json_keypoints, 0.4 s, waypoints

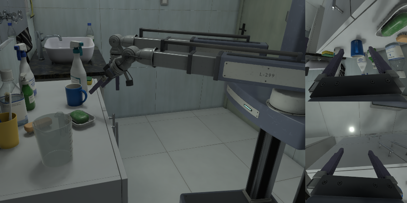R 636 -414 886, 0 0 -100, 0 100 0, 80. L 720 -189 955, 61 -34 -71, 48 87 0, 80. Camera 612 869 1350, -12 -91 -40, -99 12 3
{"right": {"points": [636.0, -414.1, 1006.4, 635.9, -464.0, 886.4, 635.9, -364.0, 886.5]}, "left": {"points": [646.4, -148.3, 1040.4, 744.1, -145.2, 954.8, 695.7, -232.7, 954.7]}}

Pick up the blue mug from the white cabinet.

{"right": {"points": [635.3, -414.6, 958.4, 635.2, -464.6, 838.4, 635.2, -364.6, 838.4]}, "left": {"points": [644.9, -147.1, 995.1, 743.9, -144.6, 911.0, 695.5, -232.1, 910.8]}}
